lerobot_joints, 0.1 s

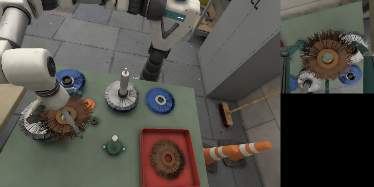R joints 110 51 -103 77 -81 91 -31, 619 -309 217, 0 0 -100, -57 -82 0, 175, tips 0 -100 196, 88 51 196, -90 52 195. Torso joints 290. Base. Camera 785 -73 782, -54 3 -84, -22 96 17
{"j1.pos": 110.2, "j2.pos": 50.9, "j3.pos": -103.2, "j4.pos": 76.5, "j5.pos": -81.2, "j6.pos": 90.9, "j7.pos": -30.9, "grip.pos": 100, "thumb_x.pos": 0.0, "thumb_y.pos": -100.3, "thumb_z.pos": 196.2, "index_x.pos": 88.0, "index_y.pos": 51.0, "index_z.pos": 196.3, "middle_x.pos": -89.6, "middle_y.pos": 51.5, "middle_z.pos": 195.4, "t1.pos": 289.8, "forward.pos": 0.0, "left.pos": 0.0, "turn_left.pos": 0.0}

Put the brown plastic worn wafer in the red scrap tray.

{"j1.pos": 111.0, "j2.pos": 44.3, "j3.pos": -101.6, "j4.pos": 77.7, "j5.pos": -79.3, "j6.pos": 92.1, "j7.pos": -23.1, "grip.pos": 100, "thumb_x.pos": 0.0, "thumb_y.pos": -79.4, "thumb_z.pos": 202.2, "index_x.pos": 56.7, "index_y.pos": 33.0, "index_z.pos": 205.1, "middle_x.pos": -59.6, "middle_y.pos": 34.5, "middle_z.pos": 204.4, "t1.pos": 289.2, "forward.pos": 0.0, "left.pos": -0.1, "turn_left.pos": 0.0}
